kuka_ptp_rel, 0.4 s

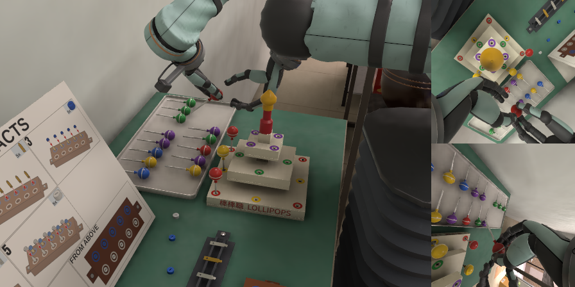R joints 102 24 -110 66 154 -132 150, 466 -138 975, -65 -14 -74, 42 -88 -21, 18, tips 12 24 104, 20 55 106, 5 55 105. L joints 97 6 -91 95 82 -97 -44, 428 -134 980, 94 -15 -31, 30 -6 95, 32, tips 13 -17 105, 20 -62 105, 5 -61 105. Torso joints 295. Base. Camera 403 713 1398, 6 -84 -54, -100 -8 2

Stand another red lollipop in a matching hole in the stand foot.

R: GRIP(3.9)
R: SET_thumb({thumb_x -1.2, thumb_y 0.5, thumb_z -0.8})
L: PTP_REL {A1 -0.84, A2 -2.13, A3 0.11, A4 -7.86, A5 0.80, A6 1.42, A7 -5.17}
L: GRIP(27.3)
L: SET_thumb({thumb_x -0.2, thumb_y -4.0, thumb_z 0.0})
L: SET_index({index_x 0.0, index_y 2.1, index_z 0.0})
L: SET_middle({middle_x 0.0, middle_y 3.1, middle_z 0.0})
